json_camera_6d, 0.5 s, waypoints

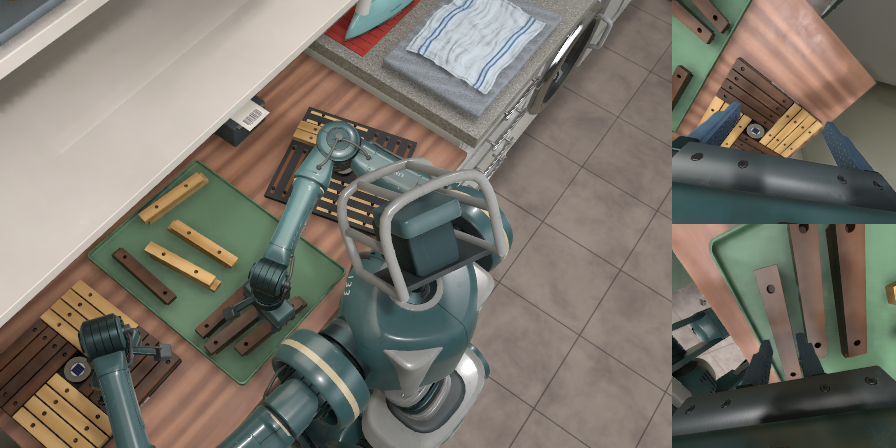R -143 208 1609, -7 51 86, -69 -65 33, 33. L -382 284 1367, -6 51 86, -18 84 -51, 110. Base. Camera 2399, 6 -51 -86
{"right": {"position": [-0.143, 0.208, 1.609], "rotation": [-0.722, 0.569, -0.394, -0.689, -0.647, 0.328], "gripper": 0.033}, "left": {"position": [-0.382, 0.284, 1.367], "rotation": [0.981, 0.188, -0.041, -0.182, 0.838, -0.514], "gripper": 0.110}, "base": [0.000, 0.000, 0.000]}

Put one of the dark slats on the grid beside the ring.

{"right": {"position": [-0.144, 0.214, 1.622], "rotation": [-0.722, 0.568, -0.394, -0.688, -0.648, 0.327], "gripper": 0.033}, "left": {"position": [-0.382, 0.284, 1.367], "rotation": [0.981, 0.188, -0.041, -0.182, 0.838, -0.514], "gripper": 0.110}, "base": [0.000, 0.000, 0.000]}
